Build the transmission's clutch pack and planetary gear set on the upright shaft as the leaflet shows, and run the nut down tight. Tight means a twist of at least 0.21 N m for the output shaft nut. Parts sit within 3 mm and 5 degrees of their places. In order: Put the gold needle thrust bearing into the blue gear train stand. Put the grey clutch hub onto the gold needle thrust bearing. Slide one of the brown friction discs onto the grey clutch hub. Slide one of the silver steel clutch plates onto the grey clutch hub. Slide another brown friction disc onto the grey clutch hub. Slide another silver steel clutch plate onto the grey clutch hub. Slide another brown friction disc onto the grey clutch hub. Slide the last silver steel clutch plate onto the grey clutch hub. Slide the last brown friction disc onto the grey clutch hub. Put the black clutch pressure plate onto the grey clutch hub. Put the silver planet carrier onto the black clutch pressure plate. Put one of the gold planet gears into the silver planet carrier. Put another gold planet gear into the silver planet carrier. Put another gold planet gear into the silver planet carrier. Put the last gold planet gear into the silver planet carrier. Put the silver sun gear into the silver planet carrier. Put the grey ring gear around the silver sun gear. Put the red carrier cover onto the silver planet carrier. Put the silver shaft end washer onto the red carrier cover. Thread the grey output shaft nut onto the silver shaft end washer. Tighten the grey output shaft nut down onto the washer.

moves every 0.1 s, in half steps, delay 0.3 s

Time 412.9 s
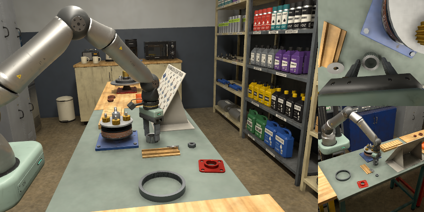C516 R487607498500600500440500580063e433492452

R500500500500500500490
R500500500500500500490
R500500500500500500490
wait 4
R500476500
R500450500
R496420500
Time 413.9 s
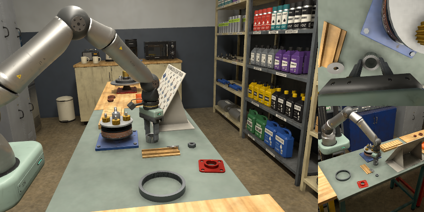C516 R487607498500600500440500580049e433492452

R490404501500498500500
R480396503500496500500
R468398502500492500500
R450408503500488500500
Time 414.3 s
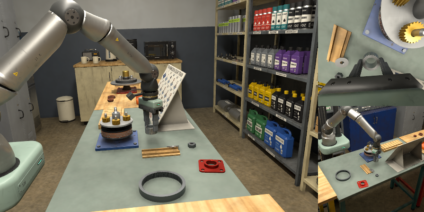C516 R487594498500600500440500580049e430487450

R434422504498486500500
R418444505498482500500
R407462506500480500500
R403476506500478502500
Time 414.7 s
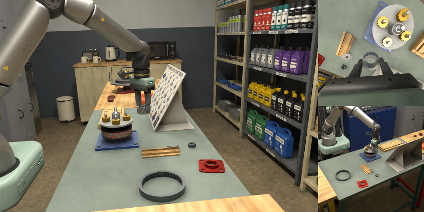C516 R478573499501600500434500575049e419476444

R410484505500480502500
R438498502500486500500
R466508502500492500500
R486508501
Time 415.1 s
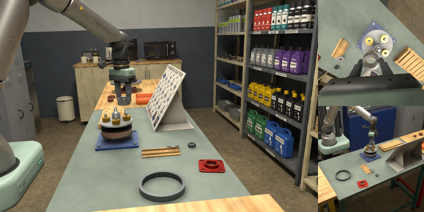C516 R458566500500600500423500564049e406468439

hold
R500498500
hold
hold
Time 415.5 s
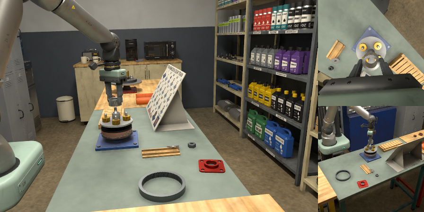C516 R451567500500600500420500560049e401465438

hold
R500516500
R500534502
R500542502
R500540500
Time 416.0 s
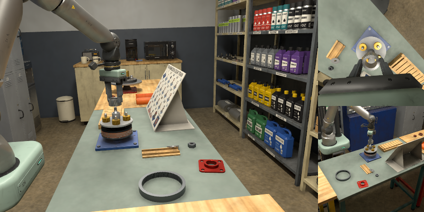C516 R451567500500600500420500560049e401465438

R500542500
R500544500
R500538500
R500528500
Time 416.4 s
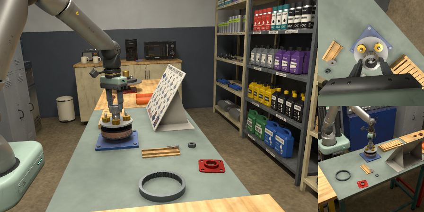C516 R451575500500600500420500560049e404467440

R500514500
hold
hold
R500502500500500500510
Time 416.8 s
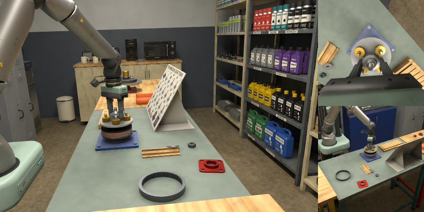C516 R451583500500600500420500560049e408470443

R500502500500500500509
hold
hold
R500488500
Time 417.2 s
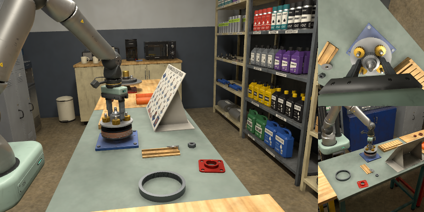C516 R451584500500600500420500560059e408470443

R500466500
R502440494
R507418486
R516420469500500500524
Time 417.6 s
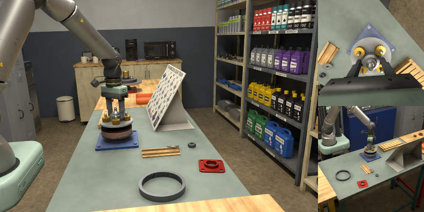C516 R451582500500600500420500560058e407470443

R529442444
R541474422
R547502413
R547520411
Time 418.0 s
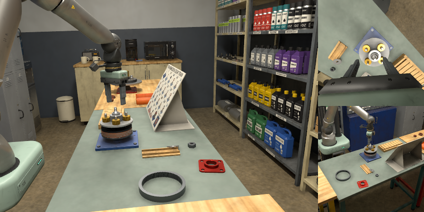C516 R454566495501600501420500560082e401465436

R547532413
R547538413
R545540413498502500500
R545540413
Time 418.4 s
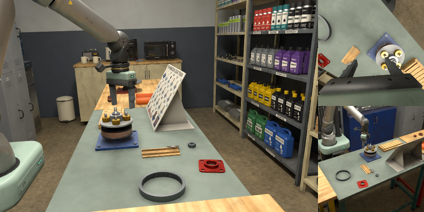C516 R464567476500600500420500560082e400463430

R545538415
R545540413
R545540413
R547540413
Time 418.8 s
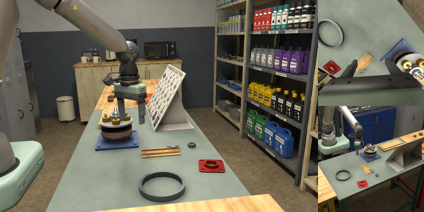C516 R474576457500600500421500561082e406465426

R547540413
R545540415
R545540415500502500500
R545540417
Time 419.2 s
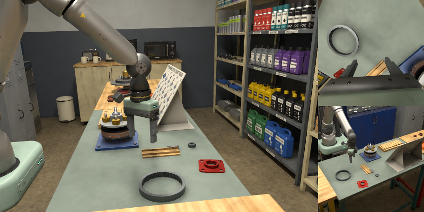C516 R484585438500600500421500561082e414468421

R543542420
R532538438
R520532461
R509520483
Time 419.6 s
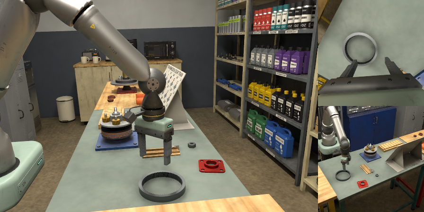C516 R494594419499600500421499561082e425474414

R502508492
R500502498
hold
hold
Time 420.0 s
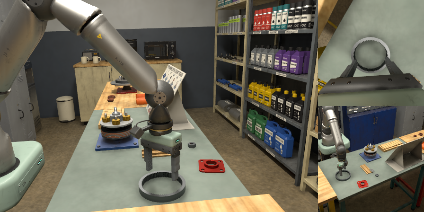C516 R498599412500600500421500561082e431479410

R500514500
R500530500
R500540502
R500540502
R500528500
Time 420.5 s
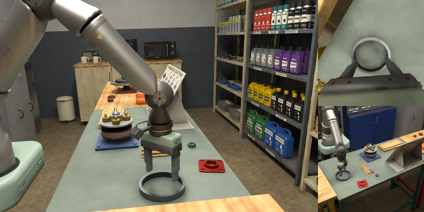C516 R498601411500600500421500561082e432480410

R500514500500500498528
hold
hold
hold
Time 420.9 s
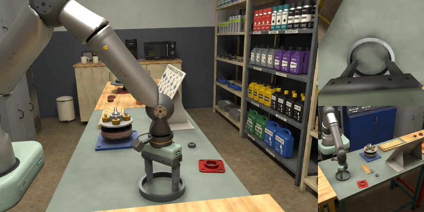C516 R498609412500600500421500561082e436484410

hold
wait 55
R500476502
R495450510
R482430533
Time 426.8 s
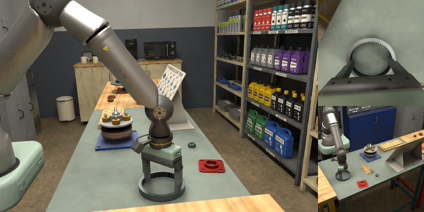C516 R498609412501600500421500561101e436484410

R471426556
R462432574
R457442582
R453450587
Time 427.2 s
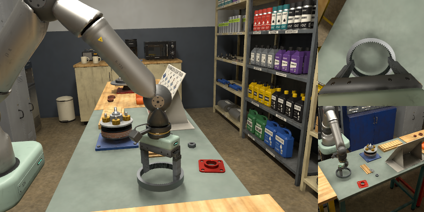C516 R496600415501600500421501562101e430479411

R451454589
R452458591
R452462591500498502500
R452462591
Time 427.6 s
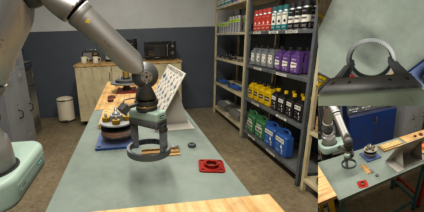C516 R487588432501600500421501561101e418471419

R453462589
R452460591
R450460591500498500500
R452460591
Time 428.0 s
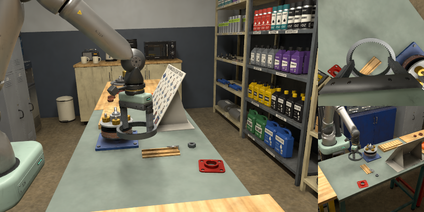C516 R476579453500600500421500561101e409466425

R452462591
R452466591
R450472593
R453482589502498500500
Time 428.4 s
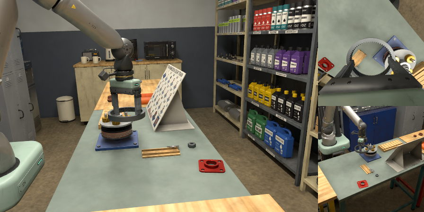C516 R466571473500600499420501561101e402464429

R457496582
R471514554
R486524525
R496518506
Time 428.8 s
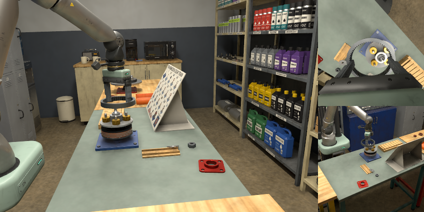C516 R455566493500600500420500560101e400464435

R500504502
hold
hold
hold
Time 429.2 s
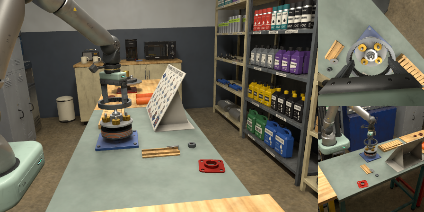C516 R451570500500600500420500560101e402466439

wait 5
R500514498
R500532498
R500546498
R500548498
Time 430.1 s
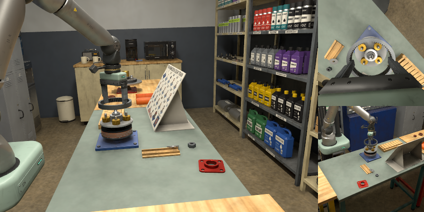C516 R451570501500600500420500560101e402466439

R500542500
R500532500
R498524500
R500518500
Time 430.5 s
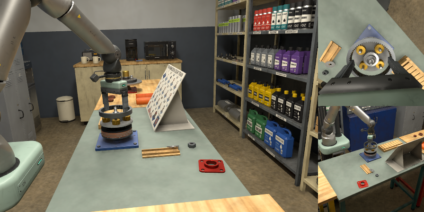C516 R451579500500600500420500560101e406469441

R500510500
hold
hold
hold
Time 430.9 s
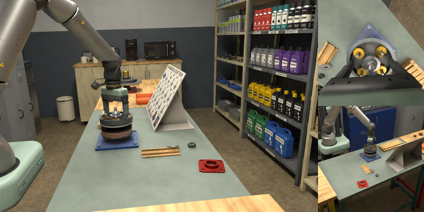C516 R451586500500600500420500560101e409470444

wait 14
R500498500500500500490
R500498500500500500490
hold
hold
R500492500
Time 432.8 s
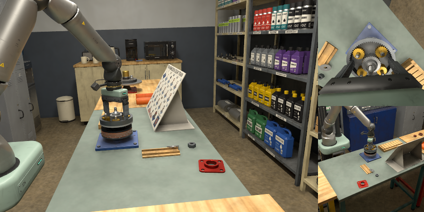C516 R451586500501600500420501560090e409471444

R500470500
R502452502
R504442506
R513444513
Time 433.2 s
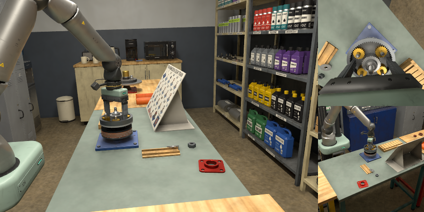C516 R451585500500600500420500560091e408470444

R533454516
R554470505500496500469
R575490480500494500500
R587508457500494500500
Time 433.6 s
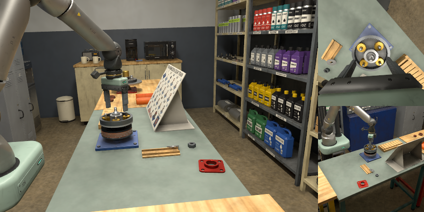C516 R453574502501600500420500560091e405468441

R587520445500492500500
R584526439500492500500
R582528437500492500500
R580530437500492500500
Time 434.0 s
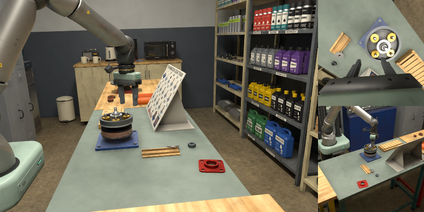C516 R468570498500600500418500557060e411471440

R578530437500492500500
R580530435500494498500
R580530435500494498500
R578530437500492500500
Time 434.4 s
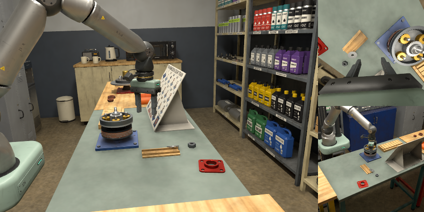C516 R486577485500600500414500551060e422476437

R578530437500492500500
R578530435500492498500
R578530435500492498500
R580532437500494500500
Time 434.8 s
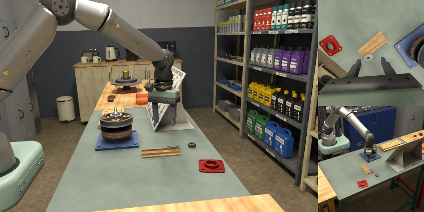C516 R503583470500600500411500547060e433483432

R580534437500494500500
R576534436500492498500
R572532440500492498500
R561530452
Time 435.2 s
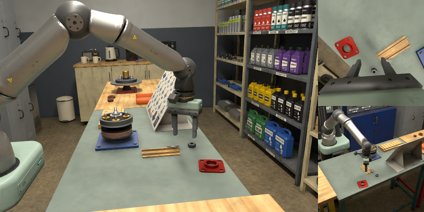C516 R521590456500600500409500541060e444493427

R540528468498498500500
R521522483
R508512494500498498500
hold
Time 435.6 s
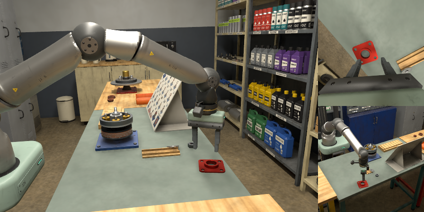C516 R536597443500600500407500537060e454507422

hold
hold
R500512502
R500526502
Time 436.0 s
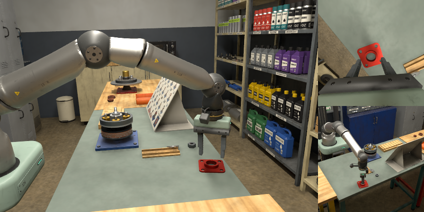C516 R539600441500600500407500536060e456511421

R500536500
R500536500
R500526500
R500514500
